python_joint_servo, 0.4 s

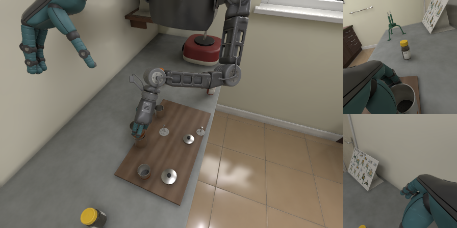R joints 104 10 -85 65 58 -99 125, 698 -46 502, 39 24 -89, 41 -91 -7, 96, tips 15 -12 123, 21 106 124, 4 106 125, -13 107 122. L joints 31 12 -49 96 2 -78 76, 571 -4 143, 11 -31 -95, -94 -33 0, 52, tips 15 -12 124, 24 -79 125, 6 -80 125, -10 -42 57. Torso joints 539. Base. Camera 890 261 681, -62 -22 -76, -34 94 1
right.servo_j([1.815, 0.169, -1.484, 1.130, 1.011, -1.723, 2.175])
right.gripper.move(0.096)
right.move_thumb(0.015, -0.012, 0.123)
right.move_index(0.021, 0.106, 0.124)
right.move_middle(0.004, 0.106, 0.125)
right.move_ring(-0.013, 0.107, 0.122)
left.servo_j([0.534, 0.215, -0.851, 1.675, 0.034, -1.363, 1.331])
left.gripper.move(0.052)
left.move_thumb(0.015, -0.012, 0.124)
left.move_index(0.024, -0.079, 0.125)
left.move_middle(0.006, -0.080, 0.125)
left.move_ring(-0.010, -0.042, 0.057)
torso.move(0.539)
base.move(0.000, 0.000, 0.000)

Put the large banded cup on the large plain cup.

right.servo_j([1.816, 0.168, -1.483, 1.128, 1.012, -1.723, 2.174])
left.servo_j([0.531, 0.225, -0.867, 1.661, 0.034, -1.339, 1.347])
left.gripper.move(0.038)
left.move_thumb(0.015, -0.029, 0.123)
left.move_index(0.023, -0.071, 0.125)
left.move_middle(0.006, -0.071, 0.123)
